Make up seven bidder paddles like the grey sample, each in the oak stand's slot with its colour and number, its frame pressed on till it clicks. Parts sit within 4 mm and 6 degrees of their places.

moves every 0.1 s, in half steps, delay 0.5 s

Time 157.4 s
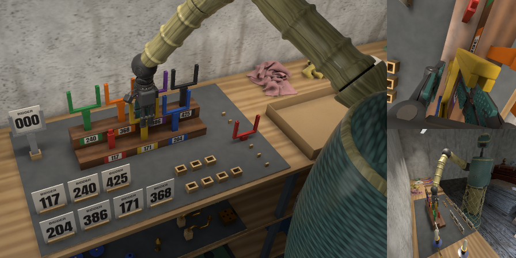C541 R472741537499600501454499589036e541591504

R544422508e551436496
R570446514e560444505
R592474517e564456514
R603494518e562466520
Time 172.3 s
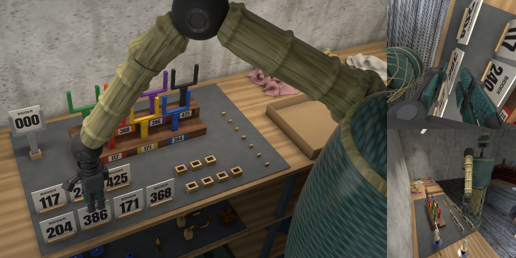C541 R443746441500600501453499588029e510588440

hold
R499522498
R499546498
R499558498e483546501
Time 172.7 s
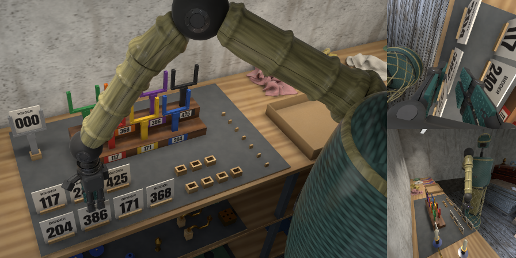C541 R443746441500600501453499588029e510588441

R498552501e486540502
R502536499e489528501
R502518499e496514500
Re499504498
hold
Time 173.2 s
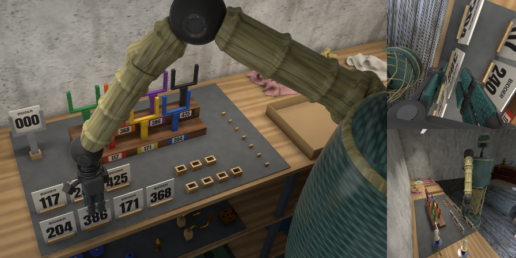C541 R443751441500600501453499588029e509592440

hold
R502500499501502502471
hold
R500498500500500500500
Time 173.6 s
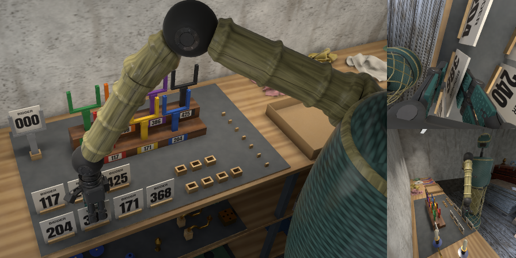C541 R443759441500600501453499588029e506599441

hold
R500500500
hold
R501496497
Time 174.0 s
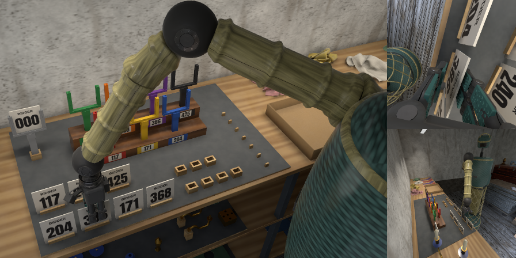C541 R443759441499600501454499589028e506599440

R500480500
R500456500
R500424500e524440504
R503400501e534424506
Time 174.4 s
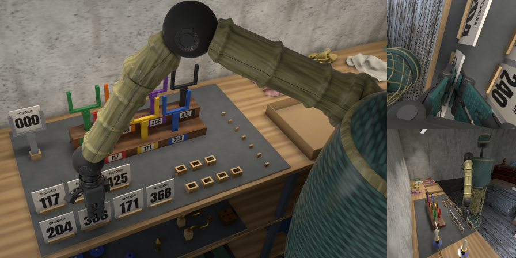C541 R443759441499600501454499589002e506599440

R504394509e538420511
R506400522e539428517
R514416549e541438536
R523434578e541452554
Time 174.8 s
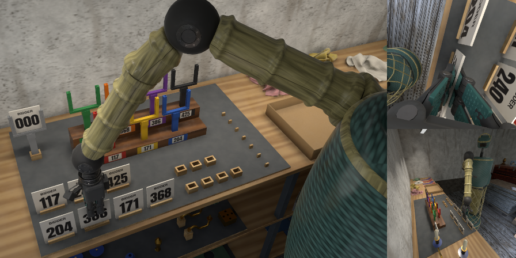C541 R443755441499600501454499589002e508595440

R529448595e539462566
R529456601e540470567
R529460601e539474566
R530460598e540476563
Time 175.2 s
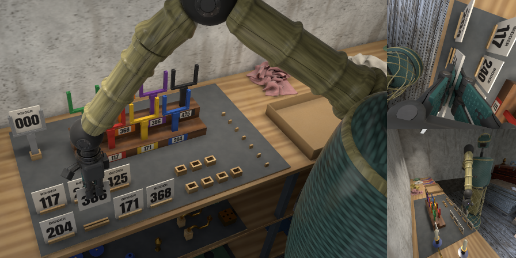C541 R444733443499600501454498589002e515578442

R529458599e542476562
R529460599e543480559
R529460601e545482559
R529460599e544486557
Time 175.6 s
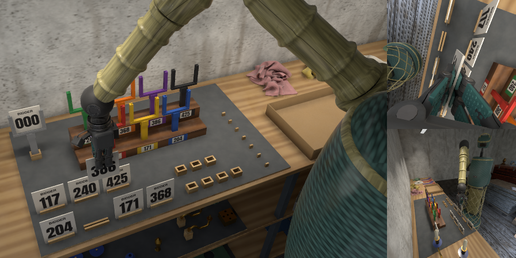C541 R449720462499600501454499589002e525569455

R529458599e546486556
R530460598e545488554
R530460598e546492551
R529460599e545494550
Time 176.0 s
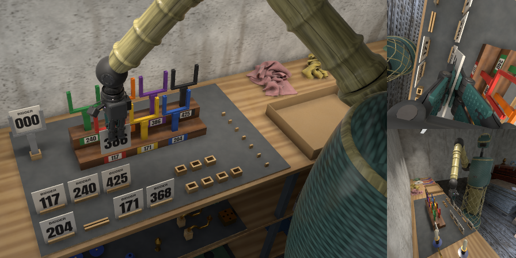C541 R456712484499600501454499589002e534564469

R529460599e544496548
R530458598e543498546
R530460598e543502544
R529460599e540504543
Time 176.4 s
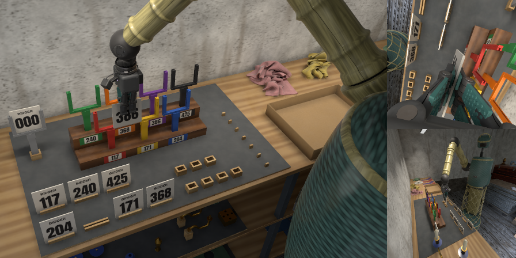C541 R463703506499600501454499589002e545560482

R529462599e537508542
R528466597e534510539
R524478586e525516535
R520490566e516518530
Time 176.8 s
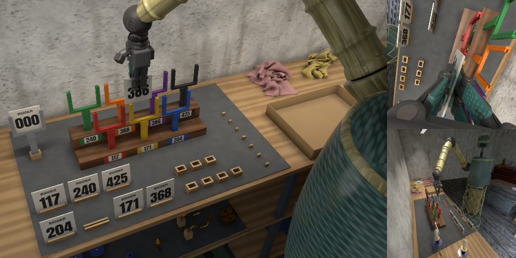C541 R469694528499600501454499589002e555560493

R511510539
R504520514
R500514500
hold
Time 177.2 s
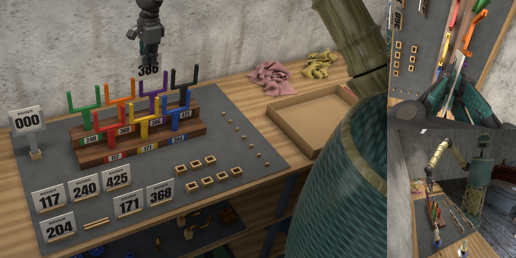C541 R476686550499600501454499589002e564561502

hold
hold
R500504500
R499508498
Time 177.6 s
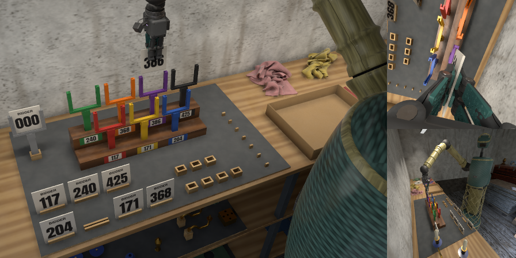C541 R479687560499600501454499589002e566565507

R501510497
R501510497
R501512497
R499512498
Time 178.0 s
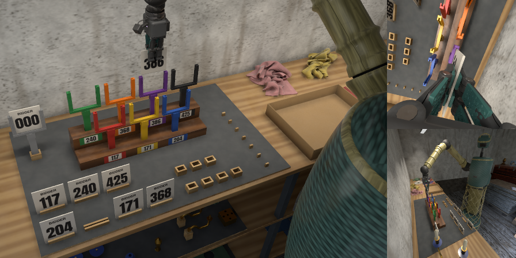C541 R479688560499600501454499589002e565565507

hold
R500500500
hold
hold
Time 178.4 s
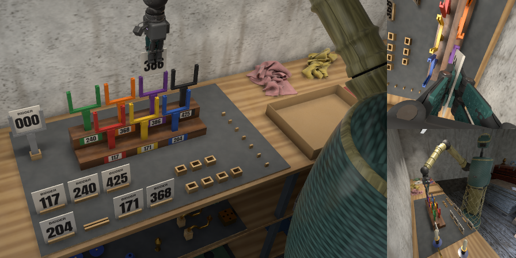C541 R479690560499600501454499589002e565566507

hold
hold
hold
R500498496
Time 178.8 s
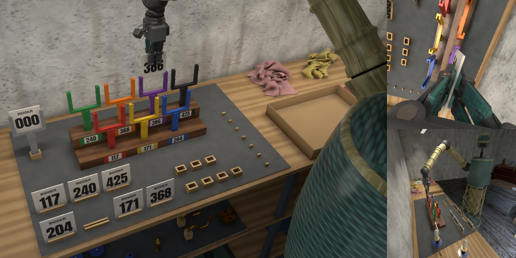C541 R479692560499600501454499589002e564567507

hold
R499498498
hold
hold
R500520500
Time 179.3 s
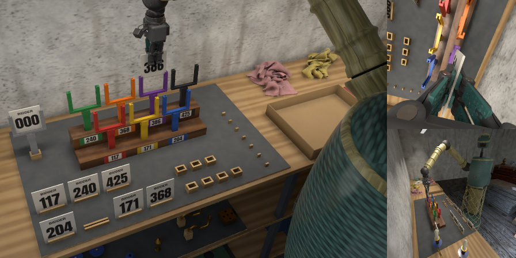C541 R479692560499600501454499589002e564567508

R499540498
R499556498
R499562498e485532516
R500556500
R500540500
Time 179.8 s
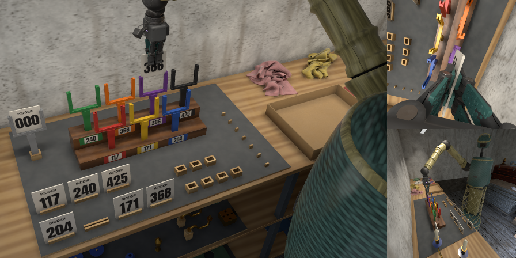C541 R479691560499600501454499589002e564566507

R502524499
R501512497
R501504497
R499502498500498500523
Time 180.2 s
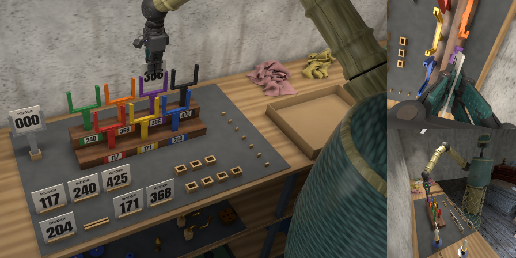C541 R478703560500600501454499589002e561572510

hold
R500500500500500500500
hold
R501494497
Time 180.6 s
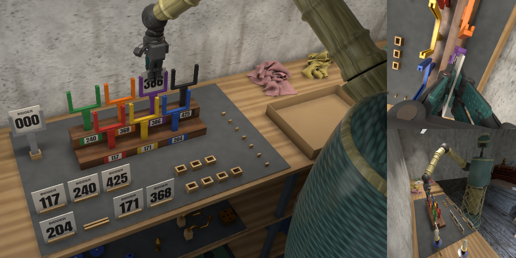C541 R478709560499600501454499589002e559576511

R501480497
R499460498
R498434496
R498416490e526456484
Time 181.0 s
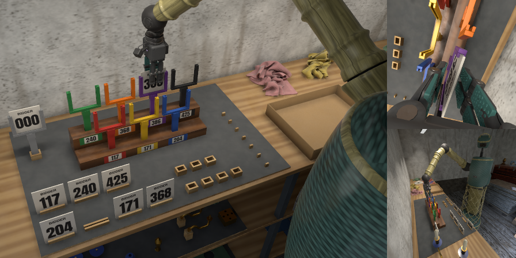C541 R478710560499600501453499588029e559576511

R493430470e519458478
R488460450e500468471
R479502431e480482467
R473534418e464494466
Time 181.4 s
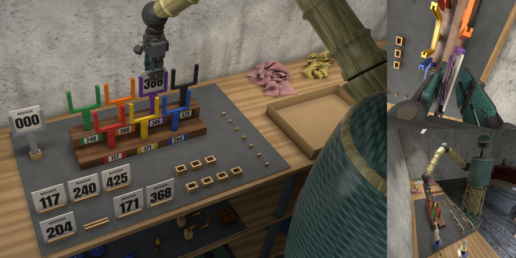C541 R478705560499600501453499588029e560573510

R472552412e455504466
R474556411e454508466
R475558413e451514466
R474558415e451516466
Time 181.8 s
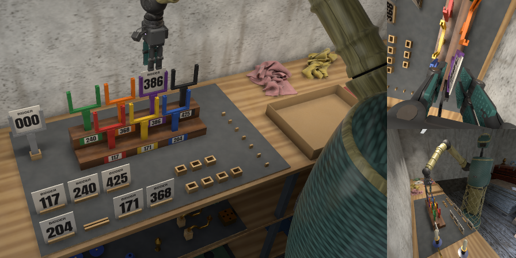C541 R477692554499600501453498588029e563565505

R474560415e450520464
R474558415e449520462
R475558413e450522459
R475558413e449526457
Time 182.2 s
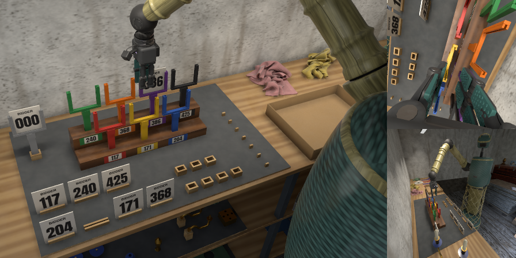C541 R471701536499600501453499588029e554565497

R474558415e448530456
R474558415e448532456
R474560415e449534453
R476562416e451536452
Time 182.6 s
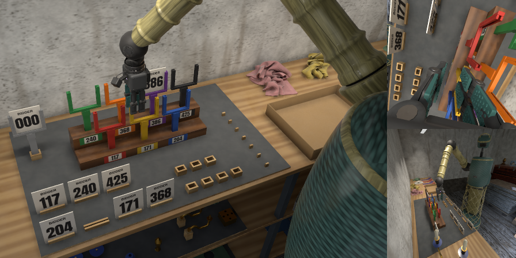C541 R465714517499600501453499588029e543569489

R479562426e454542458
R483560440e460542466
R488550466e471536480
R497534488e484526494
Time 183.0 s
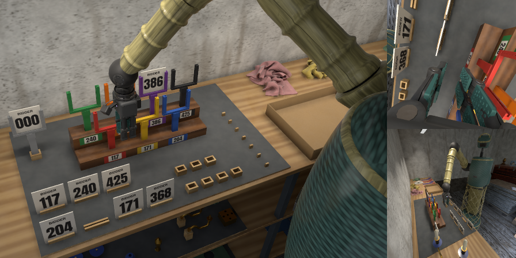C541 R459727498499600501453499588029e531575479

R499516498e495514503
Re499504503
R500498500
hold
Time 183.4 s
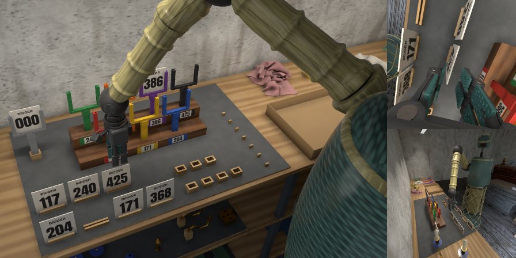C541 R455741482499600501453499588029e521584469

R500504500
R501522502
R500544500502502499500
R500556500e481546502
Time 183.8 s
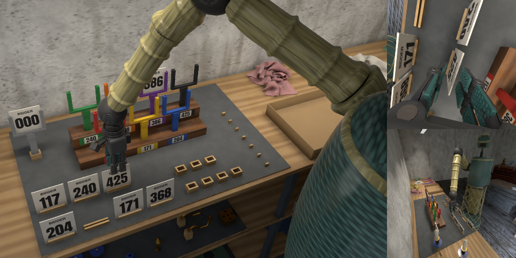C541 R454746481499600501453499588029e519587469

R499552498e486542509
R500536500e491528504
R502516499e496512500
R501504497e497506499
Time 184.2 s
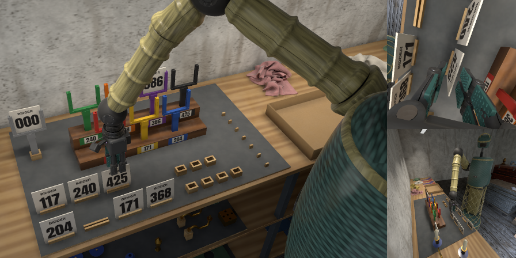C541 R454748481499600501453499588029e518589469

R499500498e499500498
hold
R500500500500500500471
hold
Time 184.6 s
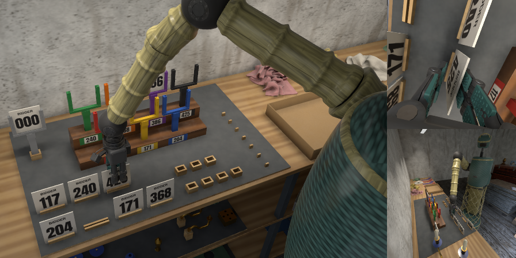C541 R454758481500600502454498589029e515597469

hold
hold
hold
hold
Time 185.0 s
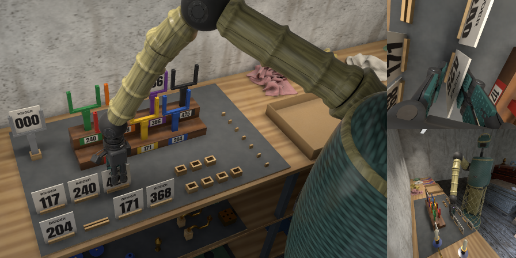C541 R454759481499600502454498589029e515598469

R500496500
R500480500
R503460501
R505430506
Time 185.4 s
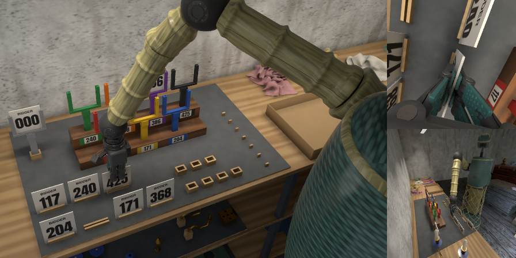C541 R454759481500600502454498589002e515598469

R509408515
R521402535
R531412552e556432540
R538426566e559444552
R543436577e559454552
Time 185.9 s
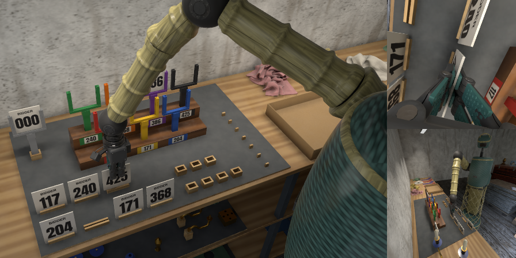C541 R454755481499600502454498589002e516595469

R546444580e559460550
R544444581e558464548
R546446580e559466545
R547448582500500500500e560468543
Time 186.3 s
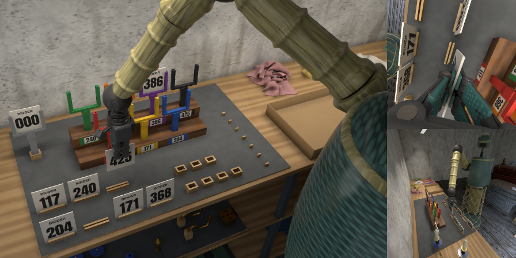C541 R458735487499600502454498589002e525579472

R548448584e560472543
R545446583e561474542
R547448582
R544446581
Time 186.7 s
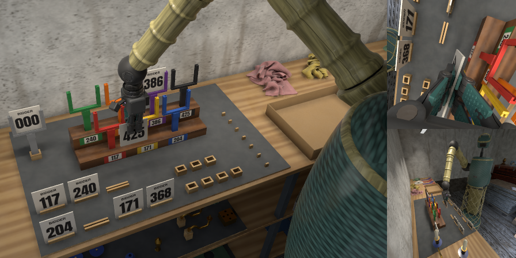C541 R468722505499600501454498589002e538569484

R544446581
R546448580e563484535
R546448580e563488537
R547448582
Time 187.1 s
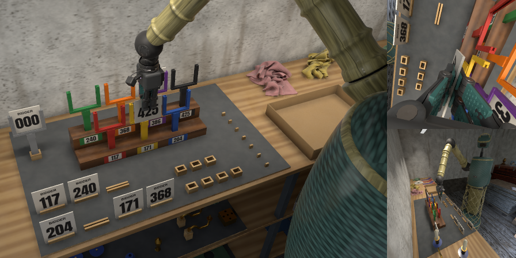C541 R478711523499600501454498589002e552563493

R545446583
R546448580e555494527
R544450581e554500530
R545462578
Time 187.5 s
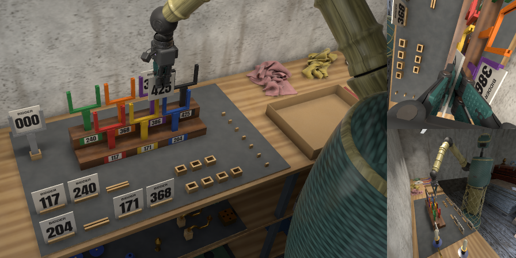C541 R488699541499600501454498589002e566558501

R538486566
R526508547
R511522524
R503524505
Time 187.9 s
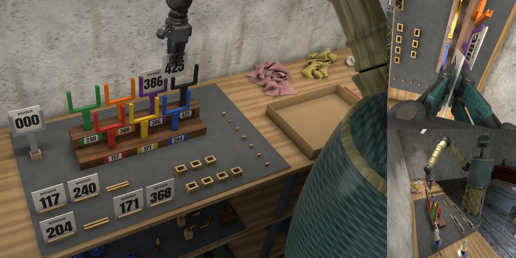C541 R497689557499600501454498589002e579556508

R501516497
R501506497
hold
hold
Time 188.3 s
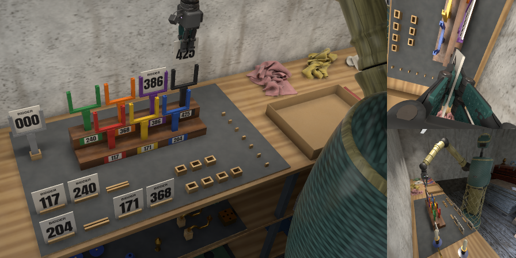C541 R507684574499600501454499589002e586558513

R499502498
R499508498
R499512498e500508509
R499512498
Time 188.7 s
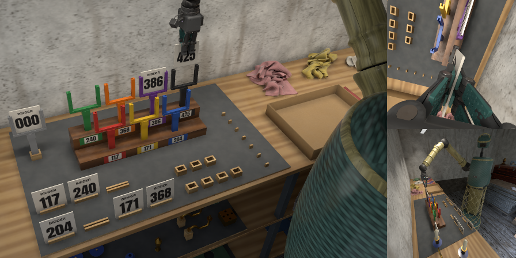C541 R507688575499600502454498589002e585560514

R500510500
R499510498
hold
hold
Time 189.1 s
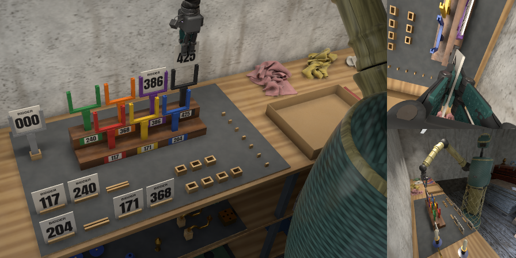C541 R507689575499600502454498589002e585560514

hold
hold
R500520500
R500542500
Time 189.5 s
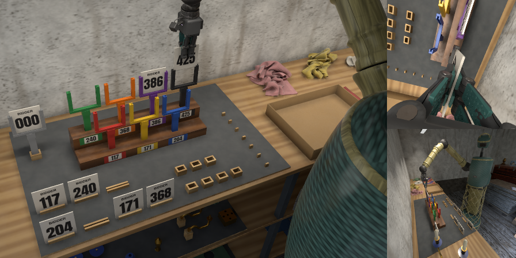C541 R507691575499600502454498589002e585562516

R499558498
R499560498500500500500e483534517
R502554499e486532518
R500540500e488524512
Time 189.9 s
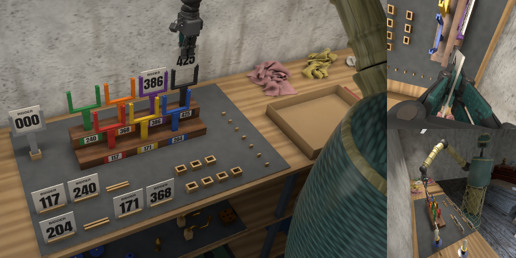C541 R507692575499600502454498589002e584562516

R499524498e492514506
R498514496e495510504
R498504496
R501504497500500500523
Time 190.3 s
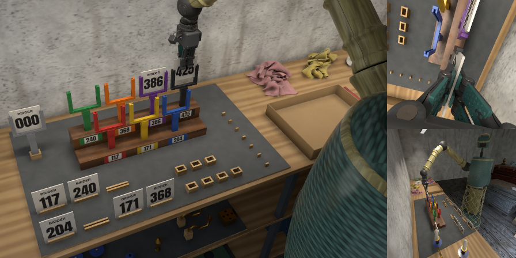C541 R507705575500600501454499589002e580568518

hold
hold
hold
R498492496
